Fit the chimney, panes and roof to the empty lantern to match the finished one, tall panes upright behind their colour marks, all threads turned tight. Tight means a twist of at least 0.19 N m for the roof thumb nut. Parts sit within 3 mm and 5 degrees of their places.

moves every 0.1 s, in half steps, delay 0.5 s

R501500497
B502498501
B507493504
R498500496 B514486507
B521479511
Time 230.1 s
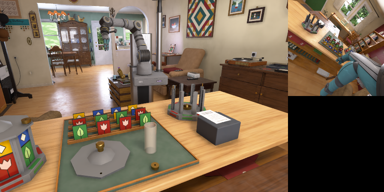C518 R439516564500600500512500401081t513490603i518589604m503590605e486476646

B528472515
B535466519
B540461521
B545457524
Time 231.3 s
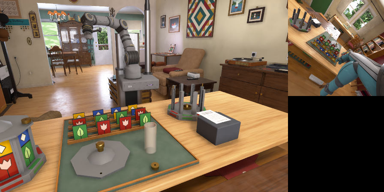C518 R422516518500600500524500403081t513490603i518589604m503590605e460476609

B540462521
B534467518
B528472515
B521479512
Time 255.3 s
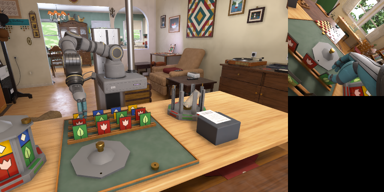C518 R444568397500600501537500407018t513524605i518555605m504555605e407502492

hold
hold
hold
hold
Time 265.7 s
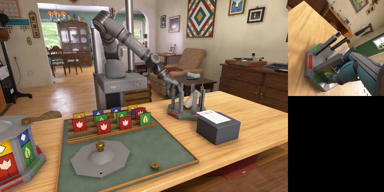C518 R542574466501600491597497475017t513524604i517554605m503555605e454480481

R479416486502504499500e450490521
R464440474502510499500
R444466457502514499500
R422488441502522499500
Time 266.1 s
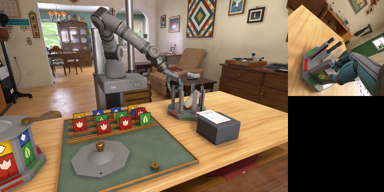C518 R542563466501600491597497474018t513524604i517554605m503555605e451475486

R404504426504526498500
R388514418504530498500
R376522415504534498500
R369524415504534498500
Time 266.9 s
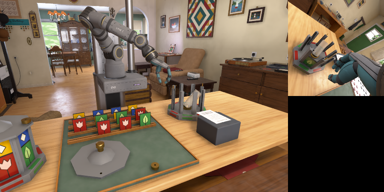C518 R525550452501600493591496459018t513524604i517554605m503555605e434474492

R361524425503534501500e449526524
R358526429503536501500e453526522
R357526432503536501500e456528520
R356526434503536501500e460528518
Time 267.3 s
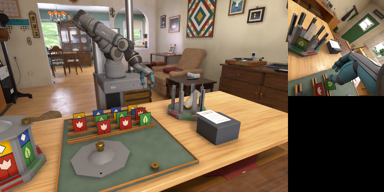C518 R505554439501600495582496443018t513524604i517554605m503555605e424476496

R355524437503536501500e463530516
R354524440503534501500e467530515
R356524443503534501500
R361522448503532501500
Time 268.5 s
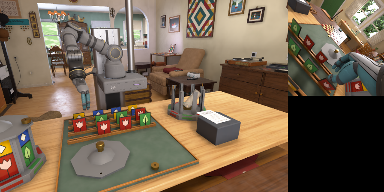C518 R442565411500600500542500409018t513524604i517554605m503555605e405490503

hold
hold
hold
hold
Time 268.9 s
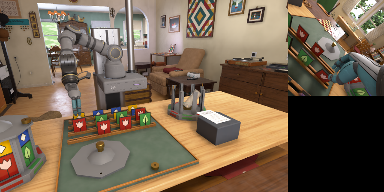C518 R436570409500600500537500407018t513524604i517554605m503555605e404493502

R502506499
R502514499t500502500i500498500m500498500
R502524499t500505500i500495500m500495500
R502532499500498500500
R500534500t500504500i500495500m500495500
R500528500t500504500i500495500m500495500
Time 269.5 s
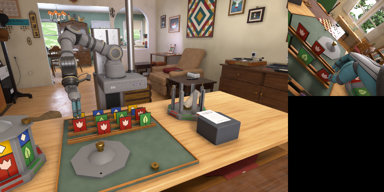C518 R436571409500600500536500407018t513524604i517554605m503555605e404494501

R502518499t500504500i500495500m500495500
Rt500504500i500495500m500495500
Rt500499500i500495500m500495500
Rt500504498i500497498m500499499
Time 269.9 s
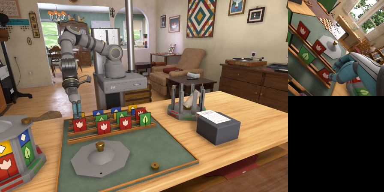C518 R436574409500600500537500407010t513528604i517551605m503551605e404495500

Rt501510496i500495497m501499498
Rt502515495i500495497m501499498
R500500500t502513496
Rt501511496i499493497m500497498
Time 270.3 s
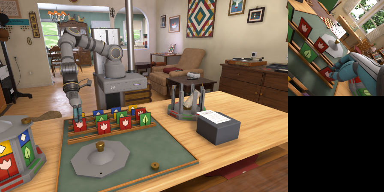C518 R436578409500600500537500407003t513531605i517546606m503546606e404497499

R500498500i499492497
R500490500
R500480500
R500462500
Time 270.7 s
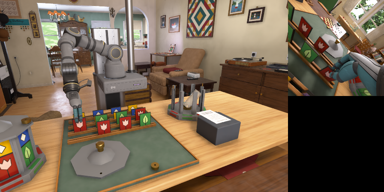C518 R436578409500600500537500407001t513532604i518545605m504546605e404497499

R503444501
R507420501
R514404502
R534402505500498500500
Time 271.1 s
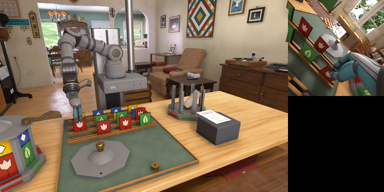C518 R436578409500600500537500407001t513533604i518546605m503546605e404497499

R554410508
R583428513500496500500
R609446516500496500500
R630460521500494500500
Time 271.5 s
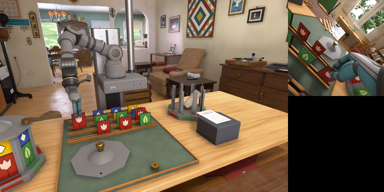C518 R436571409500600500537500407001t513533604i518545605m503546605e404494502

R642468526500494500500
R647472532499494498500e564450485
R647472537499494498500
R646472544499494498500
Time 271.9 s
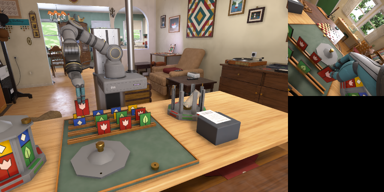C518 R443557410500600499538500407001t513533604i518545605m503546605e407486504

R644472548499492498500
R641472556
R639470561499492498500
R636470567
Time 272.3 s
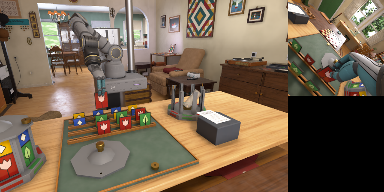C518 R463551414499600499541500409001t513533604i518545605m503546605e416478502

R632468574499492498500
R627470581500492500500
R623468585
R621470591500494500500t502510496m500496499
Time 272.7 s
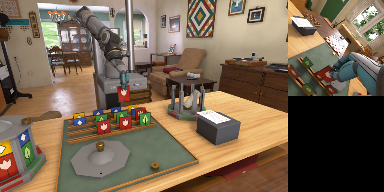C518 R485547421500600499544499410001t513533604i518545605m503546605e427470501

R618472594499494498500
R616474598499492498500e557480527
R609478604499492498500e554484526
R606484610e551486525
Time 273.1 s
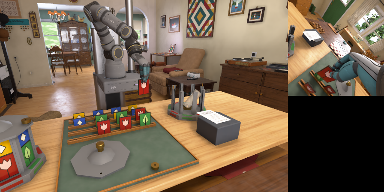C518 R506542432501600498547498412001t513533604i518545605m503546605e438464504

R600488613500494500500e550490524
R592492610500494500500e548494518
R579496601500494500500e541498510
R566500585e535502502
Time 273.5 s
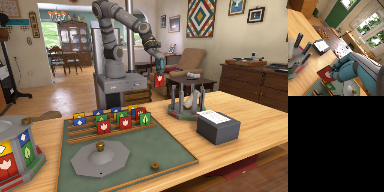C518 R524538446501600498550497413001t513532604i518545605m503546605e448460509

R552504570499496498500e529504494
R536516549
R523528531
R512534514500498500500e515514468
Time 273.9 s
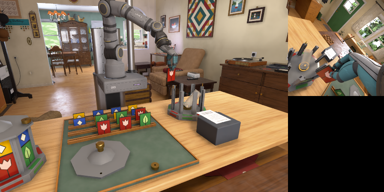C518 R540536463501600497553497415000t513532604i518545605m503546605e456458513

R505532506e509514466
R501522502e504512473
hold
hold
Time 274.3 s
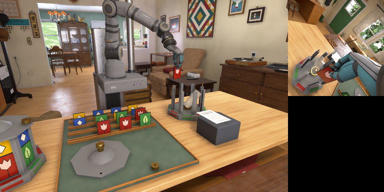C518 R549536476501600497554497416000t513532604i518545605m503546605e461458513

hold
hold
hold
hold
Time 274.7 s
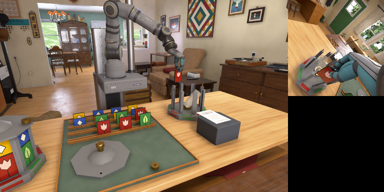C518 R550541478501600497555497417000t513532604i518545605m503546605e463460508

hold
R496498497
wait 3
R499500498
hold
hold
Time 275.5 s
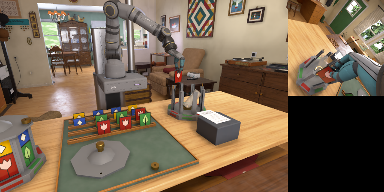C518 R550542478501600497555497417000t513532604i518545605m503546605e463461507

R499504498496500500500
R499508498493498499500e503502496
R497512499t502510497i499491496e502504490
R496514497e500508482
R498514496
R499514498
R499512498
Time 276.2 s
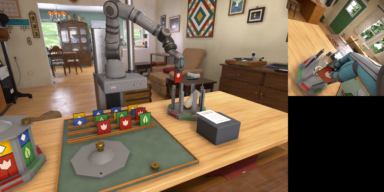C518 R550542477501600496555496417000t513532604i518545605m503546605e463461508

R500512500e501508484
Re499508485
hold
hold
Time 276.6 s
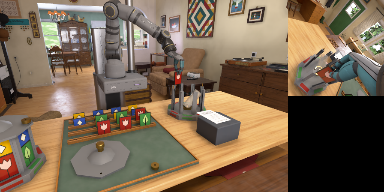C518 R550544477502600493556494417001t513532604i518545605m503545605e463461506

hold
hold
R497506499
R497514499e502510481
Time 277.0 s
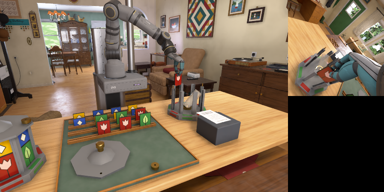C518 R550546477502600494556494417001t513532604i518545605m503545605e464463504

R497532499e506520463
R499548498e509534448
R499568498e514550432
R499584498e520566420
R499592498e521580413
R499594498e522582421
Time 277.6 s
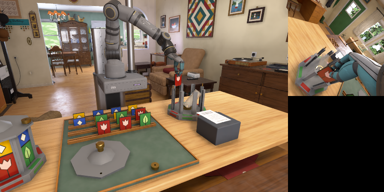C518 R550547477502600493556494417001t513532604i518545605m503545605e464463502

R500584500e518578435
R498570501t501508498i499494498m500497499e513570446
R498550501t500503499i500498499m500499499e507558461
R497534499t500499500i500501500m500501500e503544471
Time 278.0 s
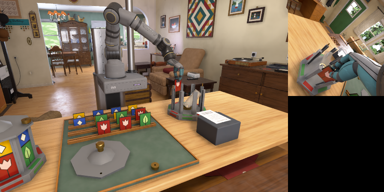C518 R550556477502600494556494417001t513532604i518545605m503545605e465470493

R497520499t500499500i500501500m500502500e503528483
Rt500498500i500502500m500502500
Rt500498500i500502500m500503500
Rt500494500i500507500m500507500
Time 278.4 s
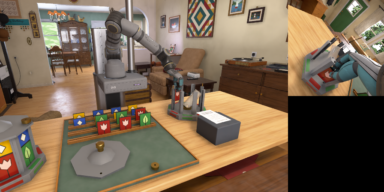C518 R550569477502600494556494417001t513532604i518545605m503545605e469482482

Ri500507500
hold
hold
R499490498
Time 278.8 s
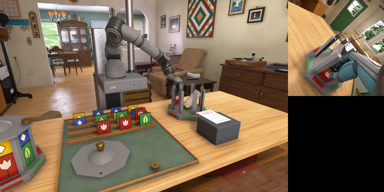C518 R550574477502600493556494417004t513530604i518547605m503547605e469487478

R499480498
R500460500
R499440498
R496416497
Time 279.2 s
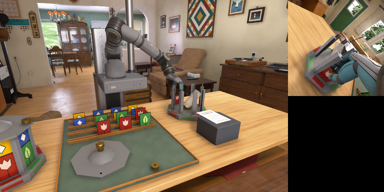C518 R550574477502600493556494417016t513525604i518553605m503554605e469487478

R493400490
R482400478500502500500
R471410461
R455432438500504500500
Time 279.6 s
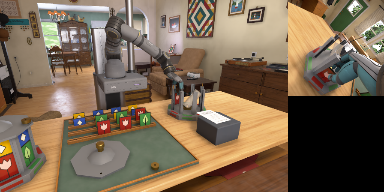C518 R550572477502600494556494417017t513524604i518554605m503554605e468486479

R440454418502506499500
R426476399503508501500
R415492386503508501500e413512502
R405506380503508501500
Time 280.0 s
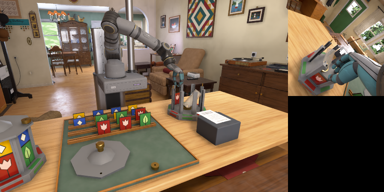C518 R549558476502600494556494417017t513524604i518554605m503554605e462479482

R398514379503508501500
R393520384502508499500
R391524388502508499500
R387528394502508499500
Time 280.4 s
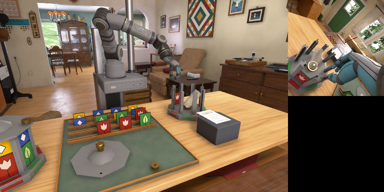C518 R542549465502600494554494416017t513524604i518554605m503554605e451476485

R384530397503510501500e434530507
R380530402503510501500e437532510
R377530406503510501500e440534510
R373530410503508501500e444534513
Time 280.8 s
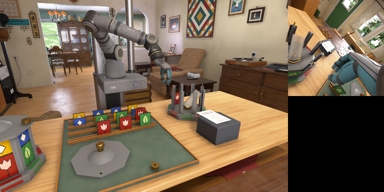C518 R527551447501600496550496414017t513524604i518554605m503554605e438479485

R371532415501508502500e446536514
R369530419501508502500
R367530424501508502500
R370528430503508501500
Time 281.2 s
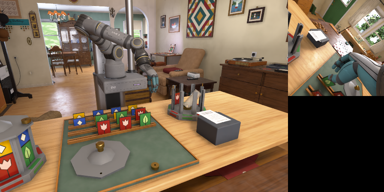C518 R510555431501600497546497411017t513524604i518554605m503554605e428483486

R376528438503508501500
R390524448
R406522456501506502500
R432526468
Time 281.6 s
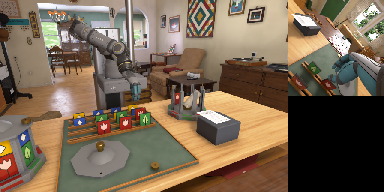C518 R491560418501600498542498409017t513524604i518554605m503554605e419489488

R455532478500504500500
R476536488
R488532495
R496522497
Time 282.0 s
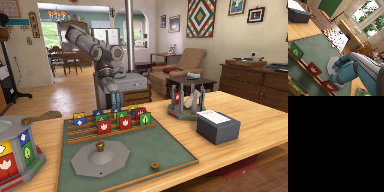C518 R472564407500600500538500408017t513524604i518554605m503554605e413495490

R500512500
hold
hold
hold
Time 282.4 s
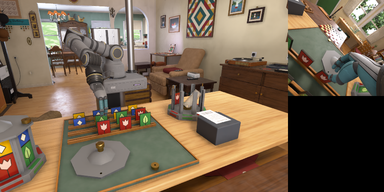C518 R463569403500600500537500407017t513524604i518554605m503554605e411499490

hold
hold
hold
R503500501
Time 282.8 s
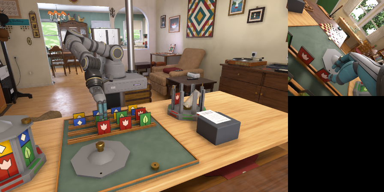C518 R462572403500600500536500407017t513524604i518554605m503554605e411500489

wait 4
R500504500
R500512500t500503500i500498500m500497500
R500524500t500505500i500495500m500495500
R500532500t500505500
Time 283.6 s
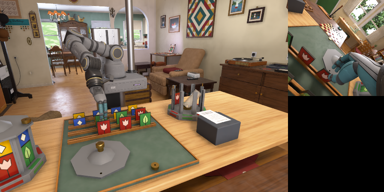C518 R463572403500600500536500407017t513524604i518554605m503554605e411500489

R500534500501498502500t500505500i500495500m500495500
R500528500t500504500i500495500m500495500
R502518499t500504500i500495500m500495500
Rt500504500i500495500m500495500
Rt500501500i500497500m500499500
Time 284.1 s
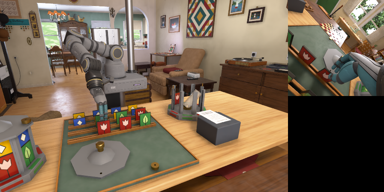C518 R463574403500600500536500407011t513527604i518552605m503551605e411500489

R500502500t500506498i499497499m501499499
Rt501511496i499495497m501498498
Rt501513495i499493497m501496498
Ri500493497m500496498
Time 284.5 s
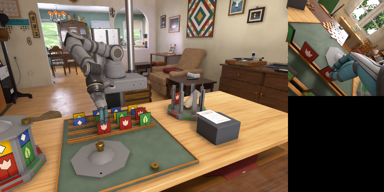C518 R463578403500600500537500407003t513531605i518546606m503546606e411502488

Rt501512496i500491497m500495498
R500498500
R500492500
R500482500
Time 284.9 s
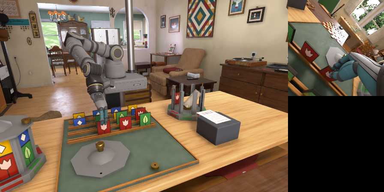C518 R463578403499600500537500407001t513532604i517546605m504546605e411502488

R500462500
R500442500
R502418499
R504398503
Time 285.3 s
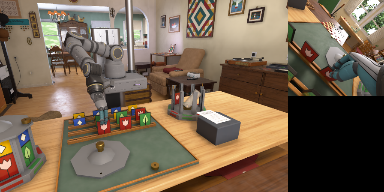C518 R463578403499600500537500407000t513532605i519545606m504545605e411502488

R514388511
R529384521
R551394539
R571404556
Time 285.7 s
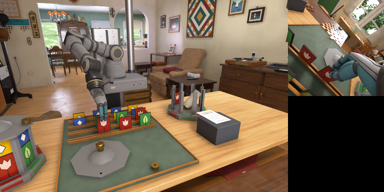C518 R463572403499600500537500407000t513532605i519545606m504545605e411501489

R587416570
R598422578
R603426582
R606428583e538442526
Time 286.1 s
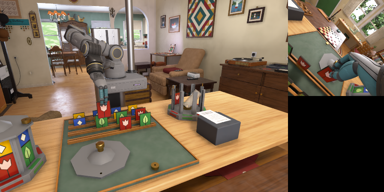C518 R465556405500600500537500407000t513532605i519545606m504545605e411494492

R599432579e536450522
R591438572t502513495e535458516
R579448563e531466513
R567456551e528474510
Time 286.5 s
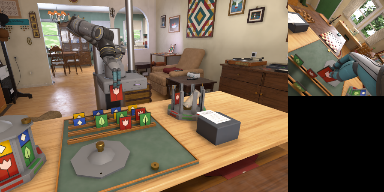C518 R478542415499600500537500407000t513532605i519545606m504545605e415483497

R549468538e522482507
R533476526e514488506
R518486513e508494503
hold
